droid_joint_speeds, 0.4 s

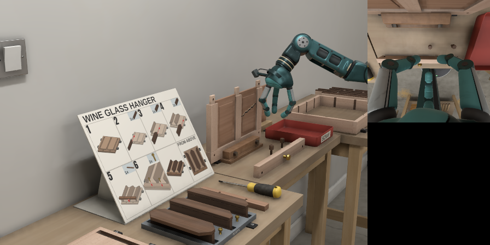R joints -85 12 105 23 -80 144, 83 430 161, 4 8 -100, 55 -84 -5, 42, tips 0 -29 152, 25 15 152, -26 15 152. Torso joints 811. Base. Camera -1587 498 574, 95 14 -26, 15 -99 -1

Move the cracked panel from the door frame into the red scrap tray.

[0.26, 0.46, -0.06, 0.13, -0.43, -0.06, 0.72, 0.000, -0.007, 0.004, 0.012, 0.007, 0.005, -0.009, 0.007, 0.005, 0.000, 0.000, 0.000, 0.000]
